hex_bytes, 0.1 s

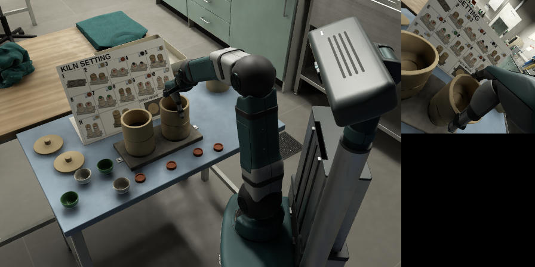R -95 860 1117, 0 100 1, -46 -1 89, 96, tips 14 -12 123, 23 111 122, 4 106 125. Base. Camera 1006, 0 66 75, 100 0 0

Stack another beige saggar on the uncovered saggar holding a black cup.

8008028068097FC8030008027E37FF80281B7FA7FE8257F0800800800
